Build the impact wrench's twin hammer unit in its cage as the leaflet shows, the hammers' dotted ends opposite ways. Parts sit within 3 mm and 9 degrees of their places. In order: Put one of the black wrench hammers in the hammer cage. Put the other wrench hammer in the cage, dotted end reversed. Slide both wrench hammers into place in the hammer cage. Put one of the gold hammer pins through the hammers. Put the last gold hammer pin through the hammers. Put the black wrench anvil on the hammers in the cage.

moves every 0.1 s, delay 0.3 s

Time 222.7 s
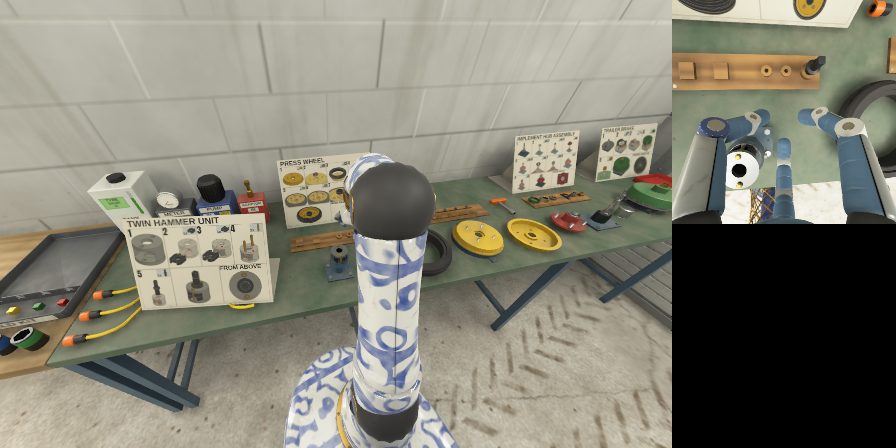C541 R521638403502592540595510471037t500473646i523513647m477513646e519543306

R513514532483501501500
R511513527483500501500
R509513523485500501500
R507511516490500501500
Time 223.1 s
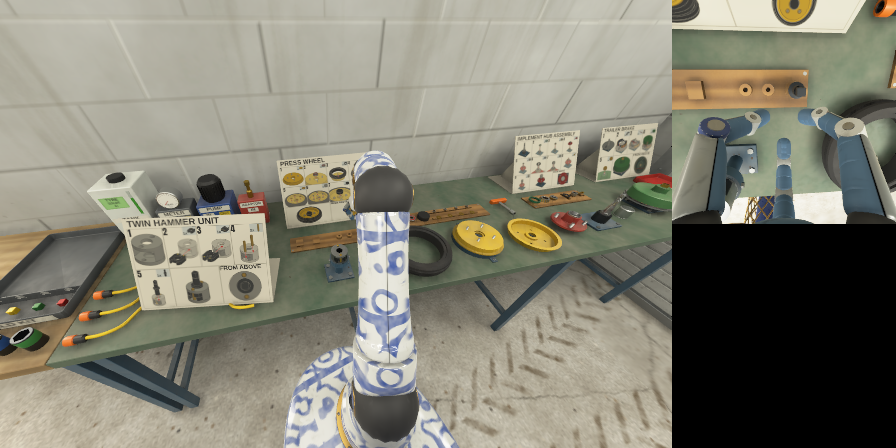C541 R528645420501599514595503469037t500473646i523513647m477513646e522559330

R505509511495500500500
R503505506498500500500
R501503503
hold
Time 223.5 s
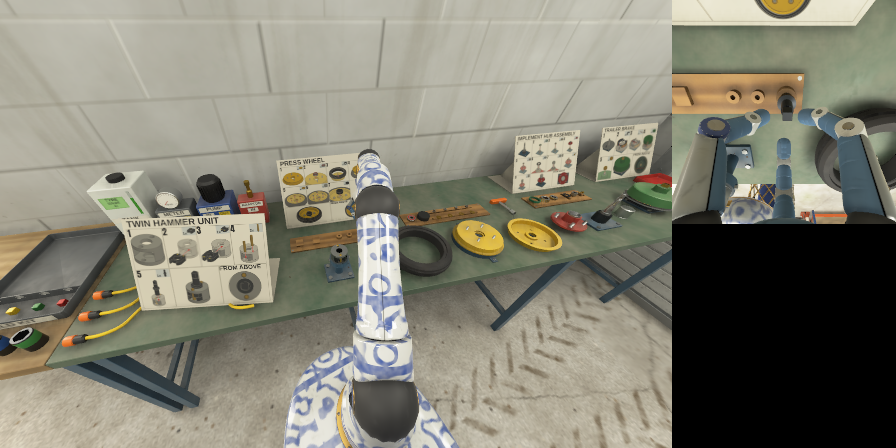C541 R531650426500600500595500469037t500473646i523513647m477513646e524577345

hold
hold
hold
hold
R500508500t500502500i499499500m501500500
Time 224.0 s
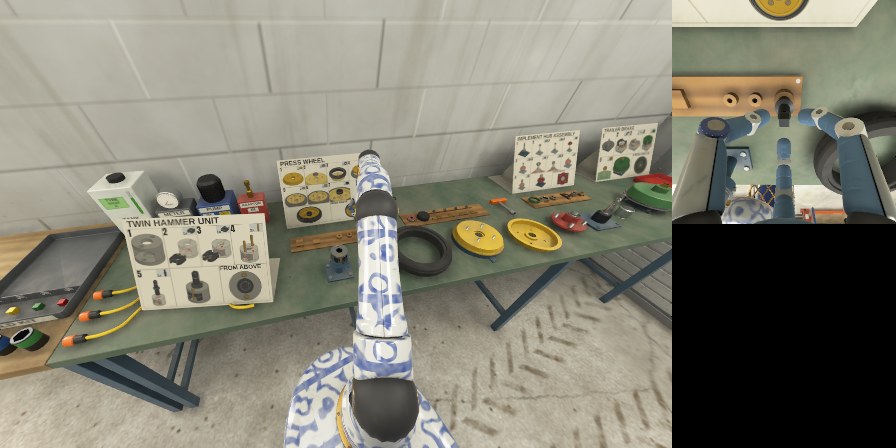C541 R531650426500600500595500469037t500473646i523513647m477513646e525579346

R501516500t500503499i495497498m504498499
R500519500t500501500i498499500m501499500
R500517500t500501499i498499499m502499499
R500509500t500506498i493496497m507496497
Rt500500501i501501501m499501501
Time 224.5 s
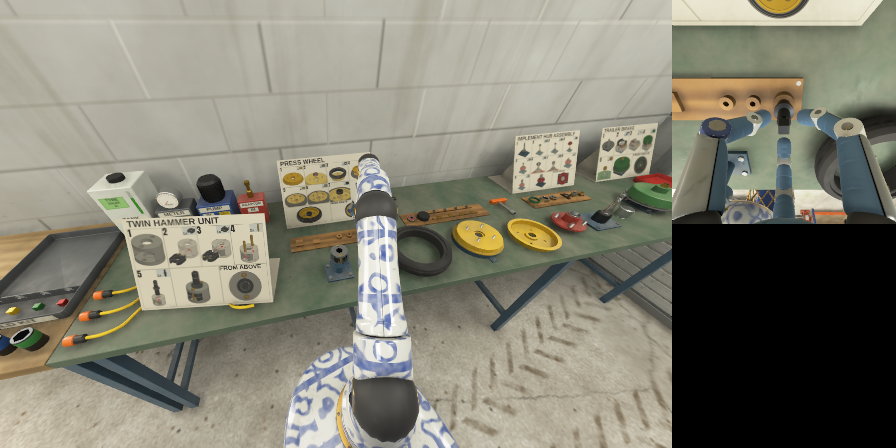C541 R531656426500600500595500469032t500475646i521512646m479512646e524580346

Rt500503500i496498499m504498499
Rt500498502i502501502m498501502
Rt500503501i498499501m502499501
Rt500503501
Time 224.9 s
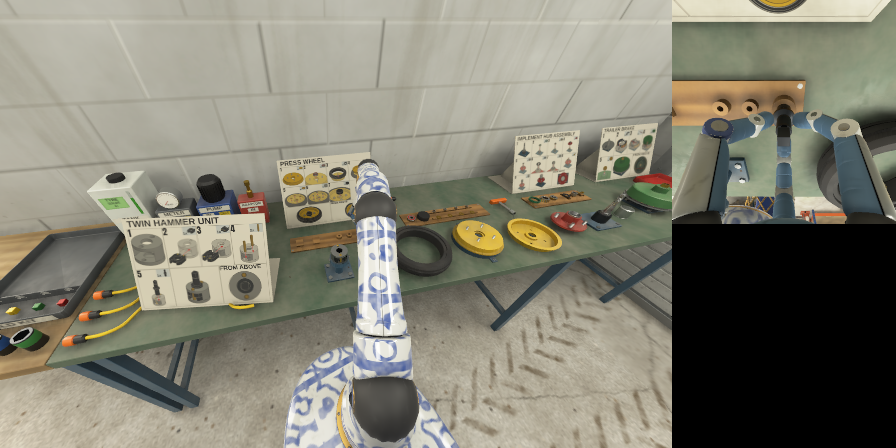C541 R531658426500600500595500469027t500478646i518511645m482511645e524581347

Rt500505500i497498501m503498501
Rt500506500i496498500m504498500
Rt500505500i496498500m504497500
Rt500505500i495497500m505497500
Rt500501500i496497500
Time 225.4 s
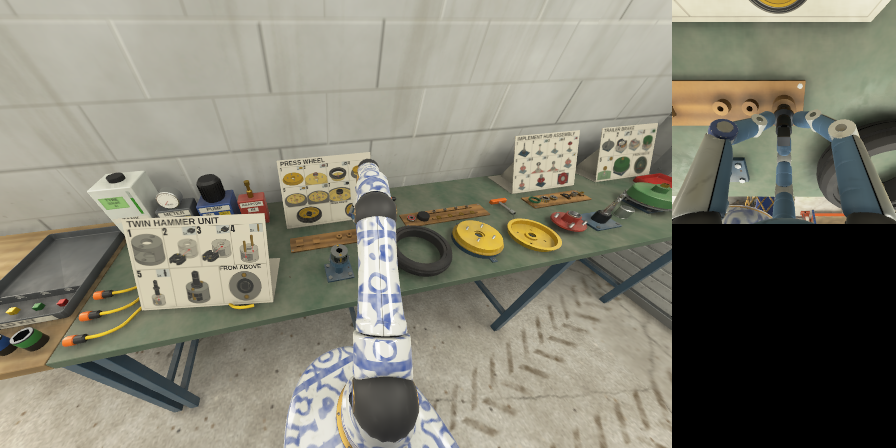C541 R531658426500600500595500469021t500482647i516509647m484509647e524581346

Ri500500499m505497500
Rt500506497i494496496m506497496
Rt500512495i488493493m511494493
Rt500512495i487493493
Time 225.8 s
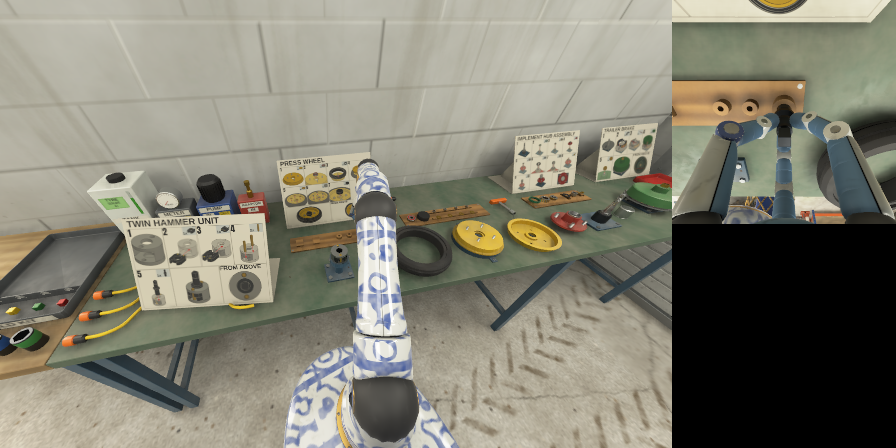C541 R531658426500600500595500469015t500484647i514508648m487507647e524580347

Rt500510495
hold
Ri488492494
Rm510493494
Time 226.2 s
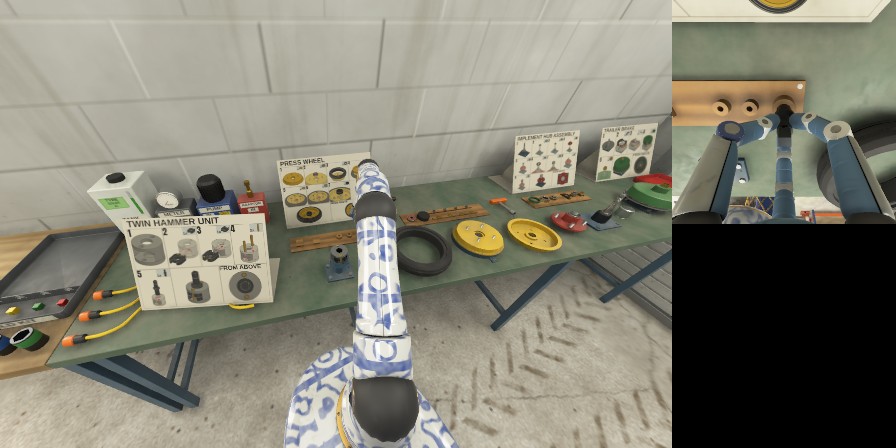C541 R531658426500600500595500469013t500486647i513508646m488507646e524581346

hold
R500498500
R500492500
R500485500
R500479500
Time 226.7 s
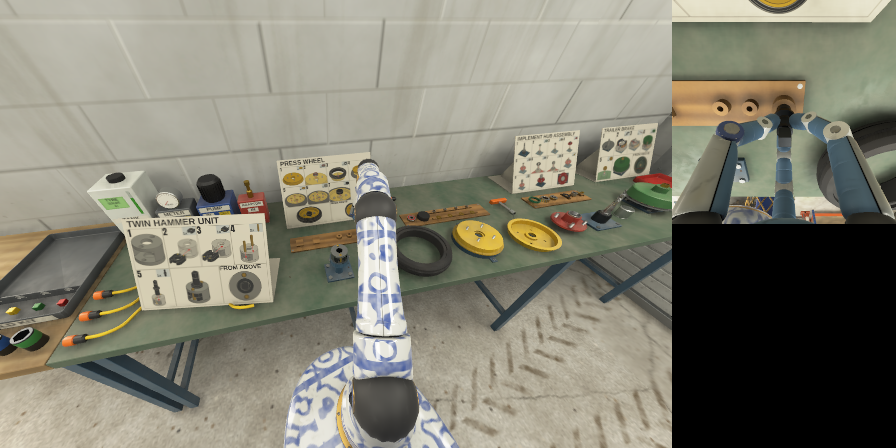C541 R531658426500600500595500469013t500486646i513508647m488507646e524581346

R500474499t500510495i488492493m511494493
R498467494t500511495i486491492m513493493
R494461488t500513494i484490491m515492492
R490460480i484490490m515491491
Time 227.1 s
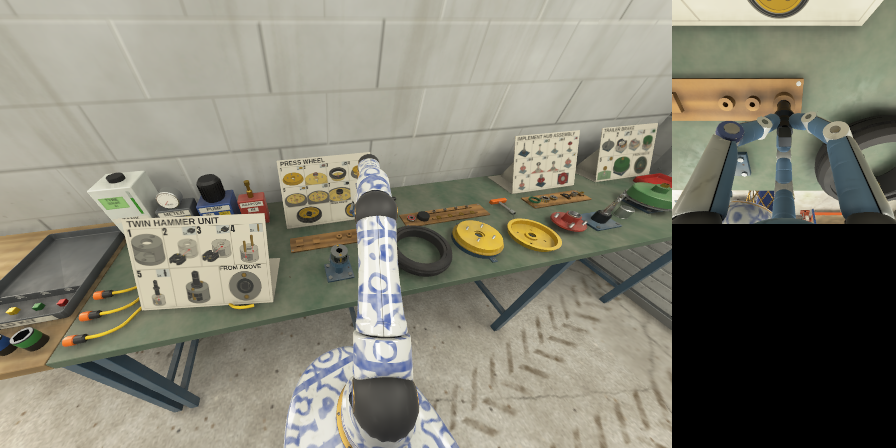C541 R531650426500600500595500469013t500486646i513508647m488507646e524579345

R487463474
R484467468
R481472464
R480481460
